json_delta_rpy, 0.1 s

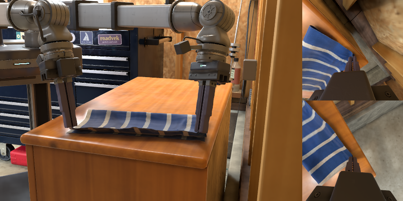R 600 114 763, 29 5 -96, 16 -99 -1, 2. L 763 348 766, 20 -26 -94, 97 18 16, 2. Camera 1293 -58 989, -85 46 -24, 47 88 1

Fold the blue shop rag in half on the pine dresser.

{"right": {"position": {"x": 0.7, "y": 0.0, "z": -1.3}, "rotation": {"roll": -0.1, "pitch": 1.4, "yaw": -0.2}, "grip": 0.00}, "left": {"position": {"x": 0.6, "y": -0.7, "z": -1.1}, "rotation": {"roll": 1.0, "pitch": 1.0, "yaw": 0.0}, "grip": 0.00}}
